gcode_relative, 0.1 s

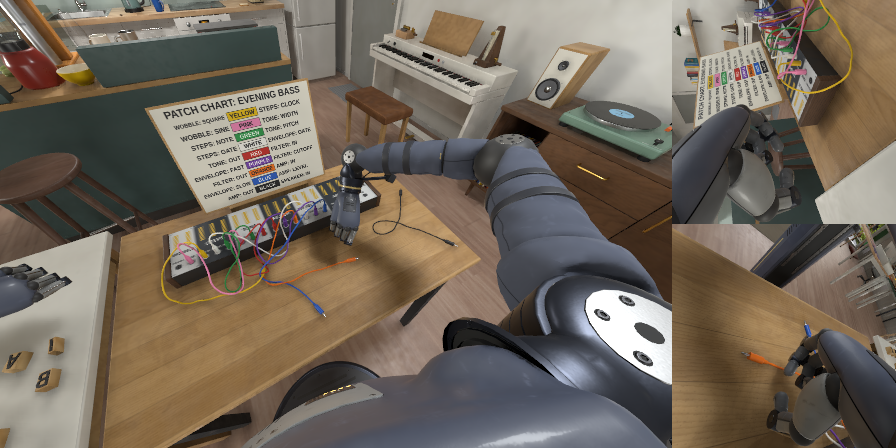R 468 -201 68, 7 16 -98, -91 40 0, 10, tips 17 29 106, 17 65 108, 7 43 74, -10 40 66, -21 39 59. L 507 438 175, 70 12 -71, -18 98 -1, 11, tips 17 -28 106, 17 -65 108, 6 -44 74, -10 -40 66, -22 -40 60. Base. Camera 120 -29 606, 58 -24 -78, -38 -93 0

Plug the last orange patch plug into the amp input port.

T1 G91 G1 X-6.9 Y1.1 Z-4.9 A-5.6 B1.5 C3.2 S10.7
T2 G91 G1 X0.0 Y0.0 Z0.0 A0.0 B0.0 C0.0 S11.4
